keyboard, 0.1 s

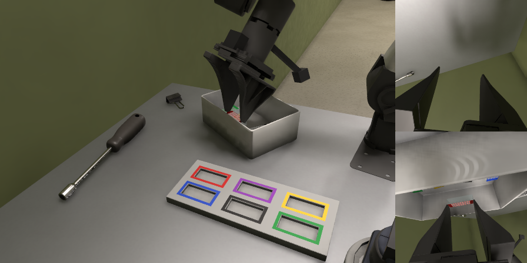R 54 283 494, -52 79 -32, 53 0 -85, 44. L -262 232 125, -43 85 31, -84 -24 -49, 75. Camera 338, -4 55 84, 100 6 0

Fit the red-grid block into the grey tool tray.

R> d3 r14 s10 q3 l1 x10
